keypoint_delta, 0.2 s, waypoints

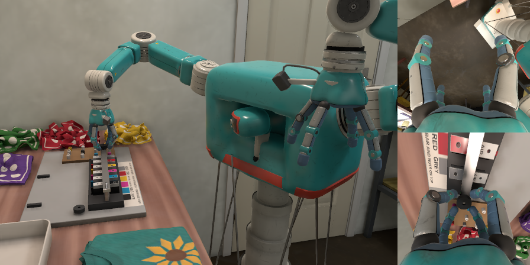R -308 399 1098, 1 100 0, -94 1 34, 35, tips 0 -24 123, 24 0 123, 0 24 123, -24 0 123. L 216 187 524, 0 100 -1, -64 1 77, 126, tips 0 73 123, 73 0 123, 0 -73 123, -73 0 123. Base. Camera 488, 1 30 95, 100 -3 0

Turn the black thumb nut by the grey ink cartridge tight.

R500500499502499528497499474t500500500i499500499m500499500r500500500 L500500500
